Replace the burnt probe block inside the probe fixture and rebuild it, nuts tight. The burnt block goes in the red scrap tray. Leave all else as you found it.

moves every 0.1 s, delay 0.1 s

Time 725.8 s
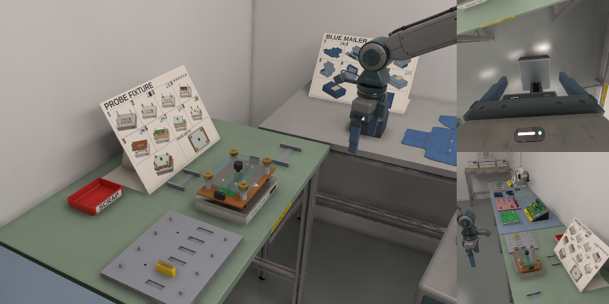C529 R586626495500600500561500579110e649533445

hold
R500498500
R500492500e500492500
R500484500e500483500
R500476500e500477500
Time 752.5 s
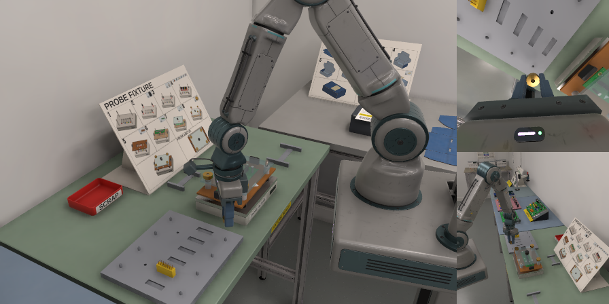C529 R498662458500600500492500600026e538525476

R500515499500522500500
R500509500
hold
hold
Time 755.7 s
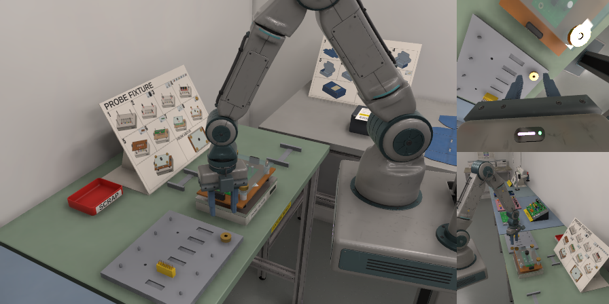C529 R494655467501600500600499503043e541521462

R489480538501558500500
R488485542501557500500
R488489541501557500500
R489493539501557499500
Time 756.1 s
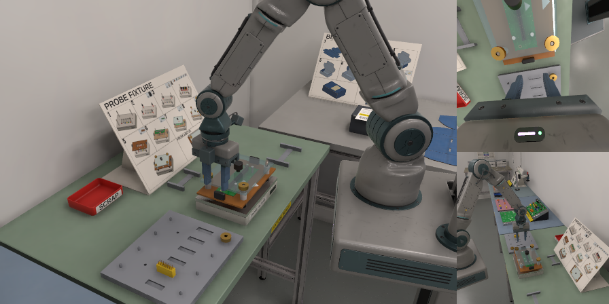C529 R491648481501600500577499436043e542521463

R490495535501557500500
R492500529501557500500
R494504521501554500500
R497510512500546500500
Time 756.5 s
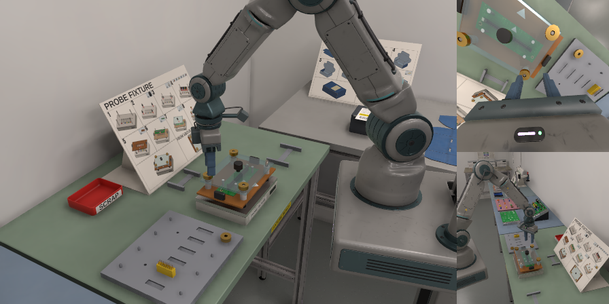C529 R486646497501600500496500400043e536525461

R499512505500533500500
R500510502500517500500e489509491
R500506500
hold
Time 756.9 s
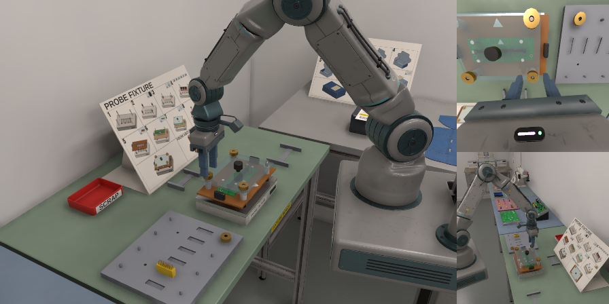C529 R486649499501600499457500410043e532529459

R500501500
hold
hold
R500506501
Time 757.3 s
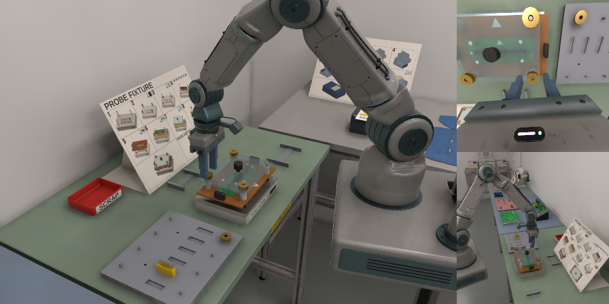C529 R485650499501600499457500409043e531529458

R500511502500500501500
R500514501
R500512500500500500481
hold
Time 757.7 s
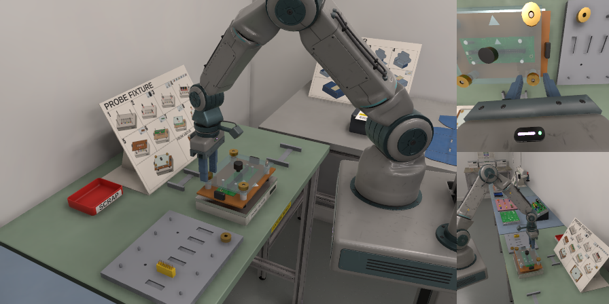C529 R485654499501600500458500409043e529531459

R500502500
R500501500500500500494
R500501500500496500500
R500501500500475500500
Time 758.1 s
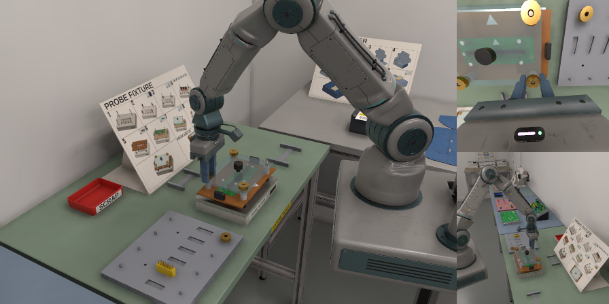C529 R485655499501600500459500409027e528532459

R500501500500452501500
R500501500500439501500
R500501499500437501500
R500500499500437500500
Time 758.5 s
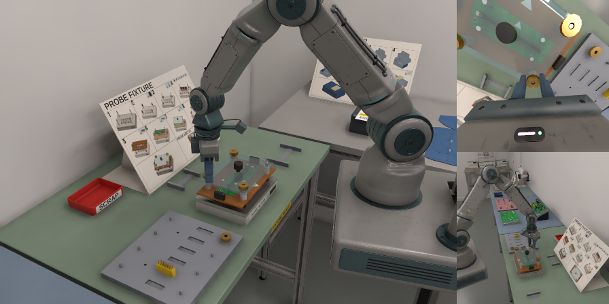C529 R485655500500600500533500406027e531529467

R500500498500437500500
R500500498500436500500
R500500497500436500500
R501500497500437500500
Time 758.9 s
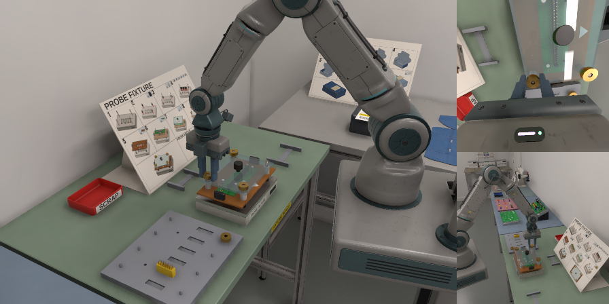C529 R485655500500600501594500467027e534528475

R501500497499437500500
R501500497499436500500
R502499496499436500500
R502499496500437500500e509500524
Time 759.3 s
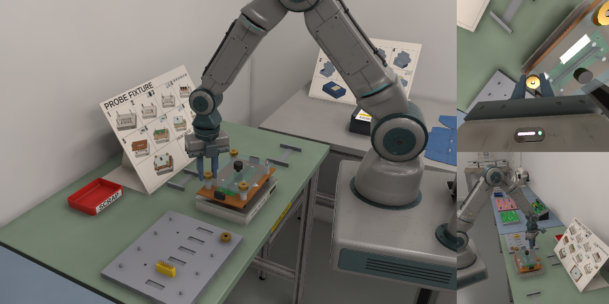C529 R485655500500600501590500543027e536527481

R503499497500437500500
R503499498500437500500
R501499499500437500500
R500499499500437500500
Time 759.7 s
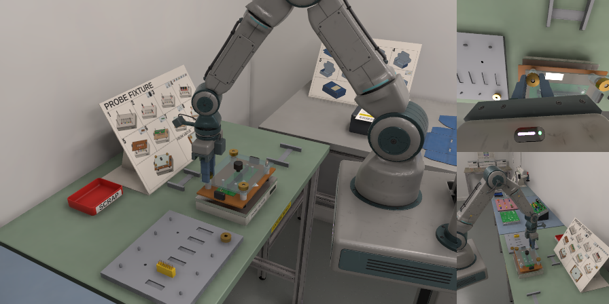C529 R485656499500600500511500599026e540528493

R500498498500436500500
R500498498500437500500
R500498498500437501500
R500498498500437501500
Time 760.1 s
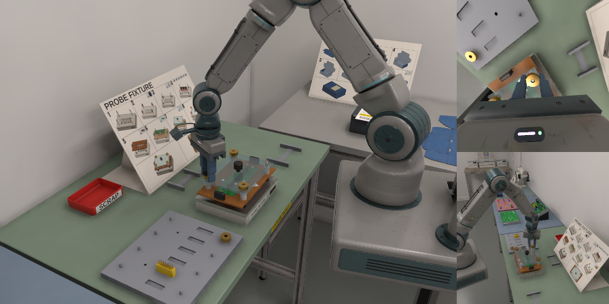C529 R485656500501600500438500578026e542529499

R500498498500437501500
R500498498500437501500
R501498498500437501500
R501497498500437501500
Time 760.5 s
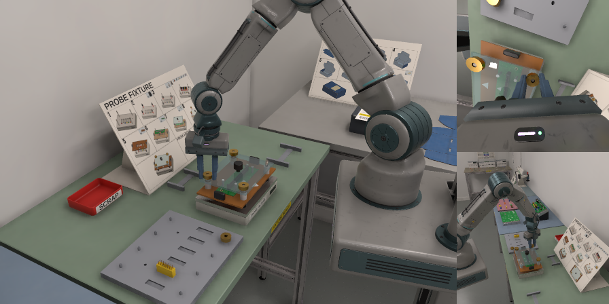C529 R485656500501600500401501489026e545534511

R501497498500437501500e509513526
R501497498500437501500
R501497498500439501500
R502497498500452501500
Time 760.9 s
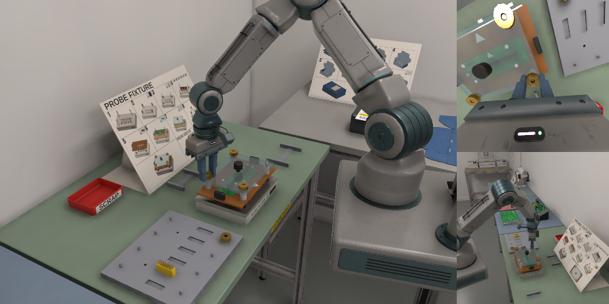C529 R485656500501600500446501416026e548540521

R502497498500467501514
R502497499500483500509
hold
hold
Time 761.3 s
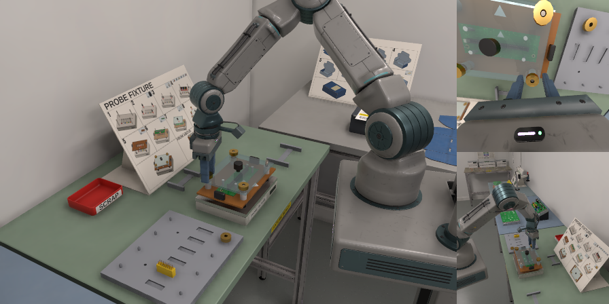C529 R486655499501600500474500403035e549541524

hold
hold
hold
R500500500500525500500
R500500499499550500500
